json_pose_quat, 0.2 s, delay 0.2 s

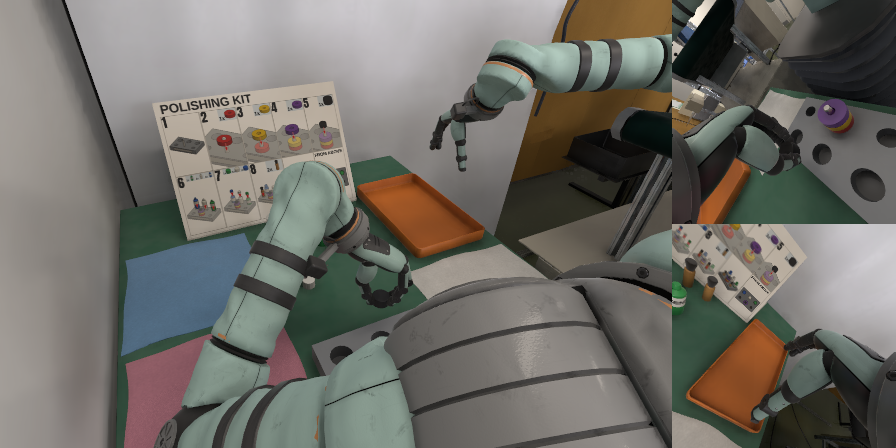R 576 -61 210, 0 0 -100, 100 0 0, 81, tips 13 -10 103, 18 89 104, 3 90 105. L 350 165 116, 1 -1 -100, 24 97 0, 16, tips 13 -24 104, 17 -51 105, 4 -54 105. Base. Camera -11 349 532, 78 -24 -58, -30 -95 0
{"right": {"position": [0.576, -0.061, 0.210], "rotation": [0.001, -0.707, -0.707, 0.001], "gripper": 0.081, "thumb": [0.013, -0.010, 0.103], "index": [0.018, 0.089, 0.104], "middle": [0.003, 0.090, 0.105]}, "left": {"position": [0.350, 0.165, 0.116], "rotation": [0.006, 0.119, 0.993, -0.002], "gripper": 0.016, "thumb": [0.013, -0.024, 0.104], "index": [0.017, -0.051, 0.105], "middle": [0.004, -0.054, 0.105]}, "base": [0.000, 0.000, 0.000]}

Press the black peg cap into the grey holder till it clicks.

{"right": {"rotation": [0.000, -0.707, -0.707, 0.001]}, "left": {"position": [0.295, 0.160, 0.121], "rotation": [0.000, 0.147, 0.989, -0.004], "gripper": 0.001, "thumb": [0.014, -0.046, 0.096], "index": [0.017, -0.039, 0.100], "middle": [0.004, -0.046, 0.101]}}
